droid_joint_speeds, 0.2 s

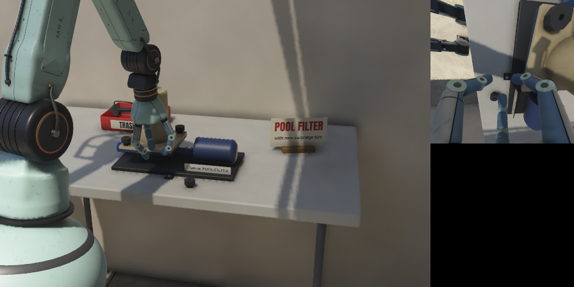R joints 4 7 133 1 23 10, 340 -30 851, 11 -2 -99, 96 -25 11, 40, tips 0 -28 146, 24 14 147, -24 14 147. Torso joints 192. Base. Camera -736 -735 1389, 83 41 -38, 44 -90 -1

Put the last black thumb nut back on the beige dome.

[0.48, 0.20, -0.04, 0.67, -0.15, -1.76, 0.72, 0.000, 0.000, 0.000, 0.000, 0.000, 0.000, 0.000, 0.000, 0.000, 0.000, 0.000, 0.000, 0.00]
